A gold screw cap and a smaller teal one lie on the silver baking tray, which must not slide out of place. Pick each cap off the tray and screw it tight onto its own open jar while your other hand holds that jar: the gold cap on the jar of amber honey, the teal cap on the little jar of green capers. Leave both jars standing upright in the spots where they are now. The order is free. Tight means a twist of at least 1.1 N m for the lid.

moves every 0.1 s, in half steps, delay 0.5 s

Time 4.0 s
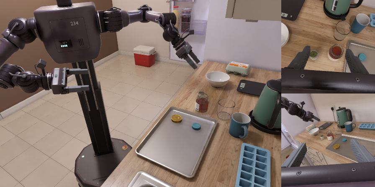C532 R441583424596514526522522405095e309584445 L568604490562572470461495408076e501552583

R567596510489518491500 L499534512505494512500
R567596510489518491497 L495508506
R565594510491520491500
R563592509491518491500 L498496502500500500500
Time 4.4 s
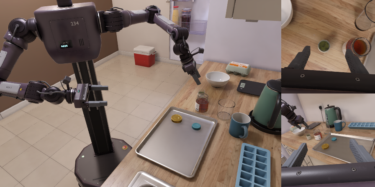C532 R457604426599512511509514401092e318597449 L575632497549586487477499403076e512551573

R553576509491514493500
R540554507492512495500 L498498500
R518528502
R502510502500502498500
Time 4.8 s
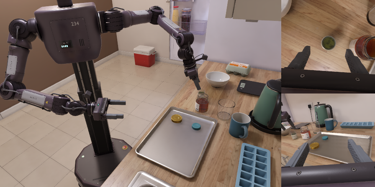C532 R475628428600506494494505400084e332608456 L576642499540592493482500402076e517552568

hold
hold
hold
hold
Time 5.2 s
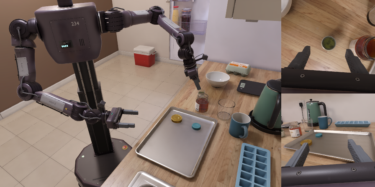C532 R486643430599501484484500401084e347614463 L576642499539592493482500402076e517552568

hold
R498496502 L496498504
hold
hold
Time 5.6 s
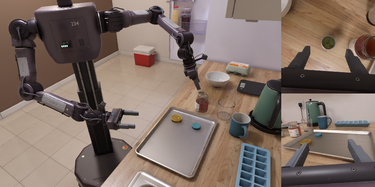C532 R485644430599500484484500401084e349615464 L575642499540592493482500402076e517552568

hold
hold
L506516499500500500493
L514536495500500500489
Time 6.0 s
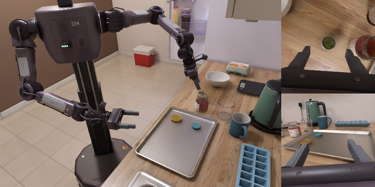C532 R486643430599500484484500401084e349615464 L575642499539592493482500402076e517552568

L519550494
L519552494
L516544495e519508471
L512532499e514508475
L506516503
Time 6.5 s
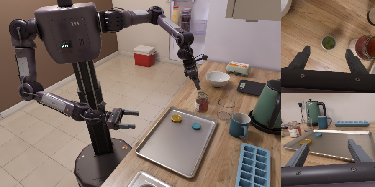C532 R486643430599500484484500401084e349615464 L576643499539592493482500402076e518552567

hold
hold
L496496500498500500460
L498498500498500500460
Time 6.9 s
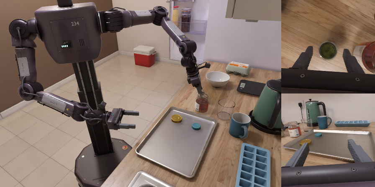C532 R486643430599500484484500401084e349615464 L581655497539592493482500402065e522552560

L498498502500500500460
hold
hold
L498498502500500498460
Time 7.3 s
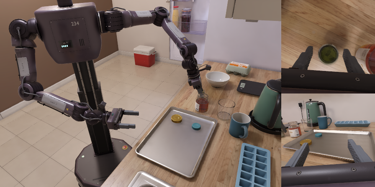C532 R486643430599500484484500401084e349615464 L582657498539592493482500402065e523552559

L498498502500500498490
L498498502500500500490
L498498502500500500490
hold
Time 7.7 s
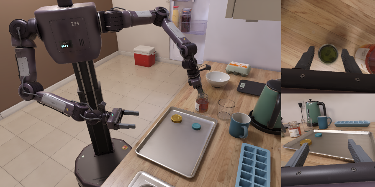C532 R486643430599500484484500401084e349615464 L582657498539592492482500402051e523552559

hold
hold
hold
L496470502
L494440499500502500500
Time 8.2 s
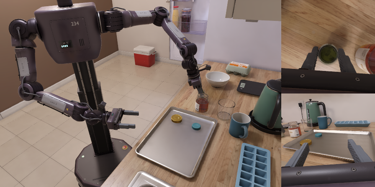C532 R486643430599500484484500401084e349615464 L582657498539592492482500402042e523552559

L474414494500508500500e477500538
L449406488500518500500e470500544
L414436476500532500500e470496542
L384474468500544500500e471494534
L373494461500550500500e475494530
L371500457500552500500e482494519
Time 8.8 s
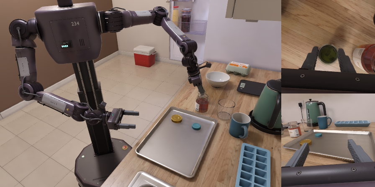C532 R486643430599500484484500401084e349615464 L582651497540592492481500402042e521552562

L374502451500552502500e495494506
L378502443500552502500e509500489
L384502430500554500500e529502468
L393502416500554500500e549502444
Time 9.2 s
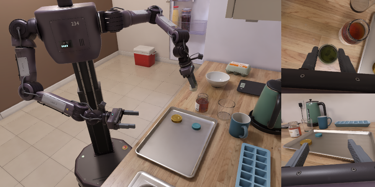C532 R486643430599500484484500401084e349615464 L564638492537591484460500408042e514551571

L406502406500554500500
L417500396498554500500
L427500391500552502500
L433500388500550502500
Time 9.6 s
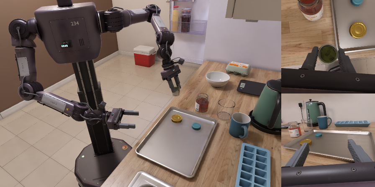C532 R486643430599500484484500401084e349615464 L537638481528592471428500431042e513550573

L440498384500550500500
L441498389498548500500
L452498410498538500500
L465498437498528500500
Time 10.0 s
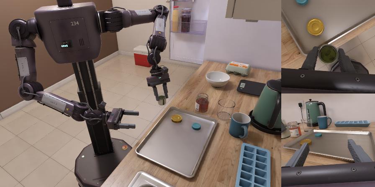C532 R486643430599500484484500401084e349615464 L517639461514591462406501466042e525550556

L481496468498514500500
L493496493500504500500
hold
hold
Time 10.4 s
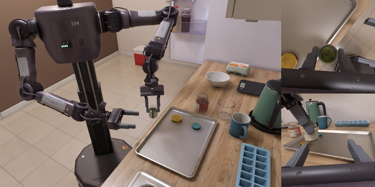C532 R486643430599500484484500401084e349615464 L504640435499592460400500503042e534548527

hold
hold
hold
R518498498500500500493
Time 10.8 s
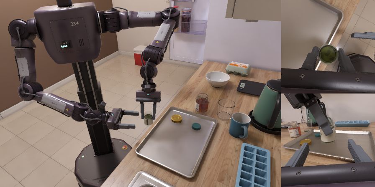C532 R486643430599500484484500401084e349615464 L499640426493592460401500516042e534548517

R541498495500500500485
R555498493
R559500491500500500479
R555498493
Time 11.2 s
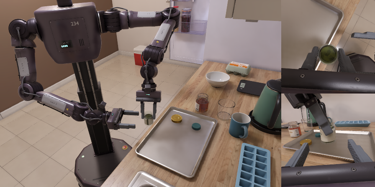C532 R486643430599500484484500401084e349615464 L499640426493592460401500516042e534548517

R545498496
R524496498
R504496500
hold
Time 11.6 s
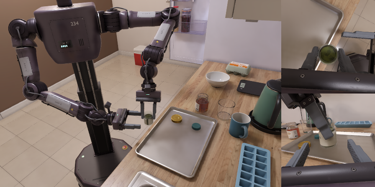C532 R494644429599500484484500401076e357614463 L499640427493592460401500516042e534548517

R496498502498500500460
R498498502500500500460
R498498502500500500460
hold
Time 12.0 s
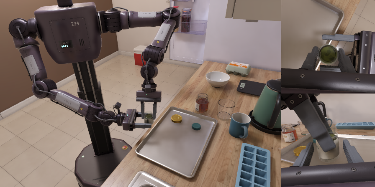C532 R504644427599500484484500401063e369611463 L499640426493592460401500516042e534548517

hold
R498496502500500500460
R498496502500500500490
R498498502500500500490
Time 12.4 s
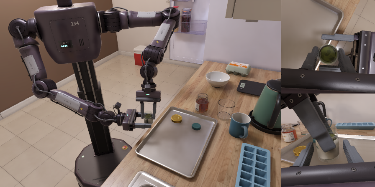C532 R504644427599500484484500401063e369611462 L499640426493592460401500516042e534548517

R498498502500500500490
hold
hold
hold
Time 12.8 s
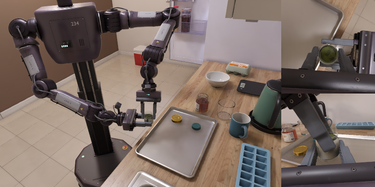C532 R504644427599500484484500401042e369611462 L499640426493592460401500516042e534548517

hold
hold
L498498502500500500523
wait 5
L498494504
